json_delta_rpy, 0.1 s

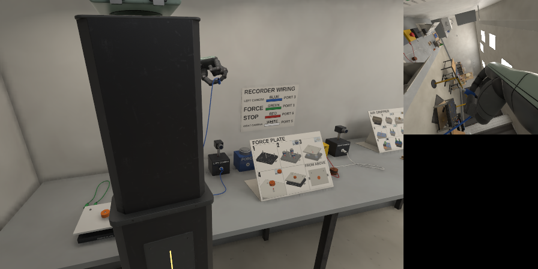R 309 -344 1377, -72 -22 -66, -14 -88 45, 0, tips 22 42 127, 24 69 130, 8 54 76, -13 52 68. Base. Camera -604 29 1480, 90 -27 -34, -30 -95 -3

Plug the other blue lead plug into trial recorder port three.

{"arm": {"position": {"x": 6.6, "y": -2.7, "z": 11.4}, "rotation": {"roll": 1.2, "pitch": 0.7, "yaw": 0.1}}}
